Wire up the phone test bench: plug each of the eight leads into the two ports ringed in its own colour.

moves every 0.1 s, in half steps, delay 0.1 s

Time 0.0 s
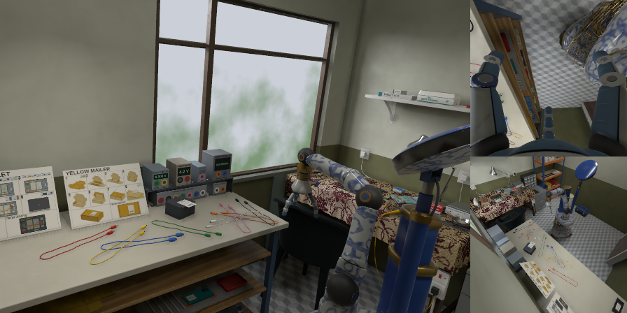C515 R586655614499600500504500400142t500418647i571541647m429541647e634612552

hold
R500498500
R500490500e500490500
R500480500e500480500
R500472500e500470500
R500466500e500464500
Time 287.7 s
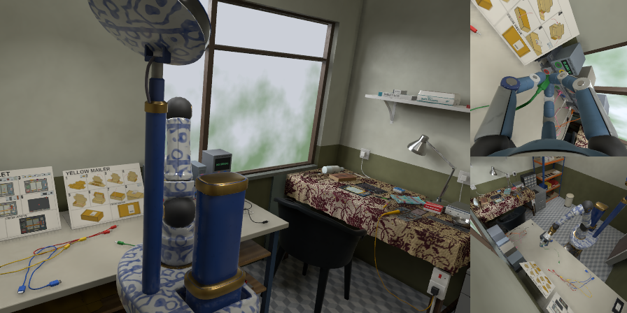C515 R422635651449557564551459576007t500486646i508504645m491506645e457546550

B500499500
B500493500
B500481500
B500468500
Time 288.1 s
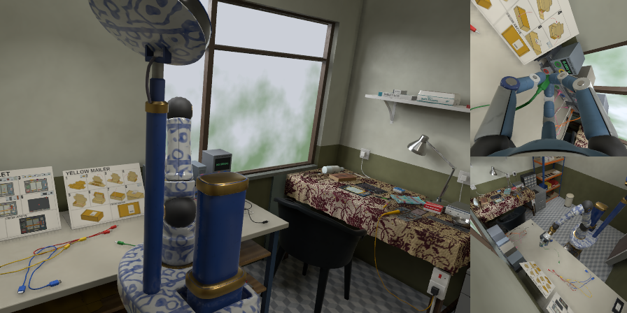C515 R422635652449557564551459576007t500486646i508504645m491506645e457546550

R504500504500500500500 B500459499
R501500501 B500455499
B500456500
B500461500
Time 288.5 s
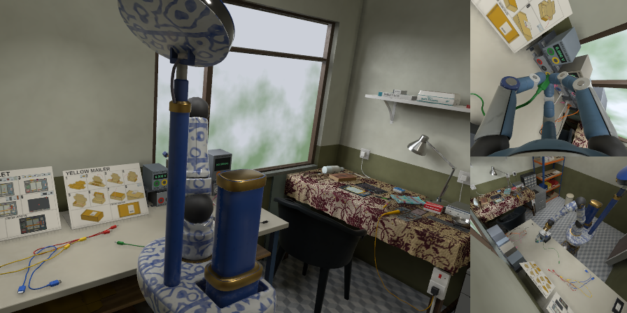C515 R437635664450557565551459576007t500486646i508504645m491506645e470546560

B500470500
B500482500
hold
hold
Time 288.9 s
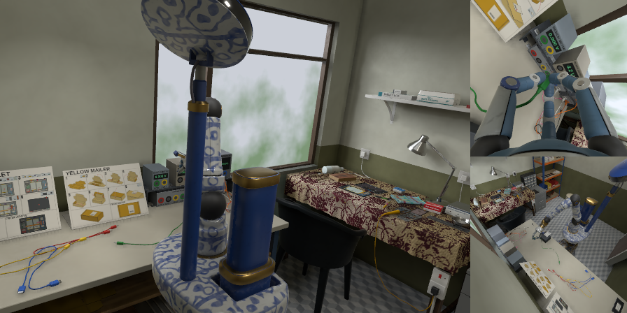C515 R446635671449557565551459576007t500486646i508504645m491506645e481546568

hold
hold
hold
hold
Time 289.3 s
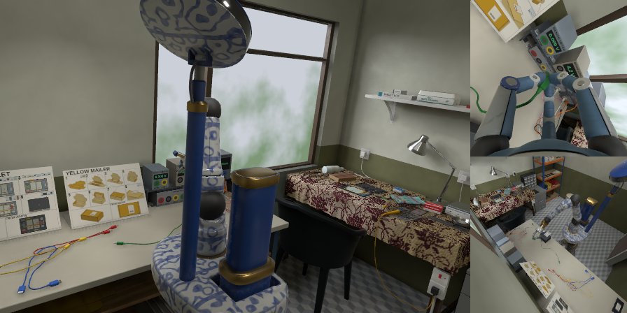C515 R446635670450557565551459576007t500486646i508504645m491506645e481546568

R503510508
R506524517
R510542530
R513556538499502499500
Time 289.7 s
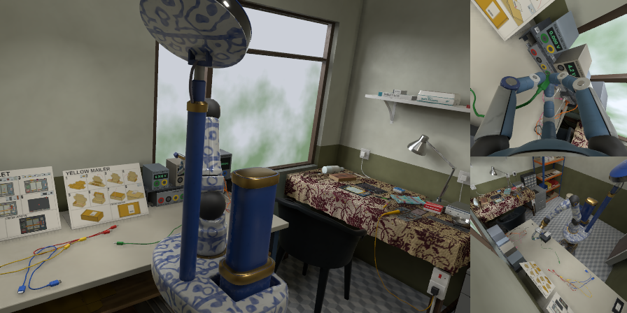C515 R447639673450557565551459576007t500486646i508504645m491506645e480548571

R517568545
R517574548t499512494m510487492
R518574549499502499500t499513493i496498498m511486491
R518574549t499514492i495497497m513485489
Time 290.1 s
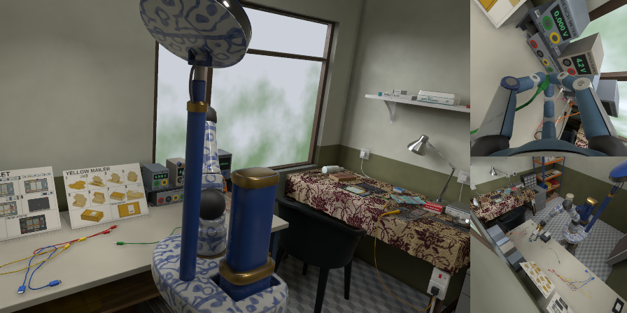C515 R450654683450559564551460576007t500486646i508504645m491506645e477556586

R518574549t499515492i494497497
R518576549499502499500t499514492
R516574549t499514493m512485490
R517574551500502497500
